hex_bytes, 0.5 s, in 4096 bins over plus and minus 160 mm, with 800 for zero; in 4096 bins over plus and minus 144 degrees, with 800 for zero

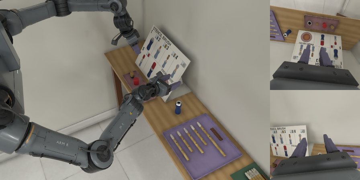R 137 858 864, 74 26 62, 64 0 -77, 58. L -38 835 1087, 28 95 12, -39 0 92, 33. Base. Camera 1160, -4 73 69, 100 6 0

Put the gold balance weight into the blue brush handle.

7577FD82C80080080062F8398008AA800800800A5A800800800
